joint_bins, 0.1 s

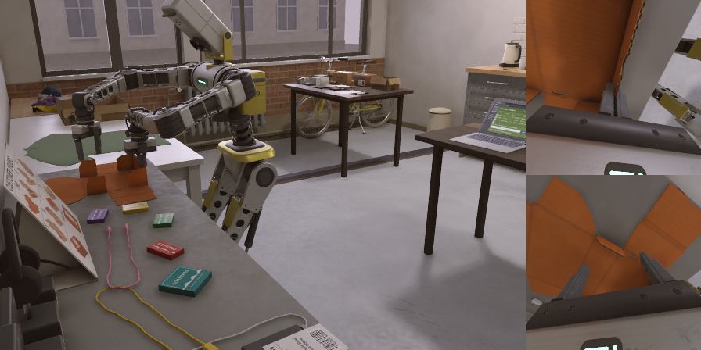R joints 89 29 -99 75 -88 80 -88, 534 -162 95, 1 0 -100, -73 -68 -1, 90. L joints 73 15 -91 100 72 -87 -4, 370 -5 44, 1 0 -100, -100 0 -1, 2. Torso joints 404. Base. Camera 713 1693 563, -43 -85 -31, -89 46 -2

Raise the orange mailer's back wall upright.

126 127 128 124 128 127 161 209 128 128 128 128 128 128 128 0 128 128 128 128
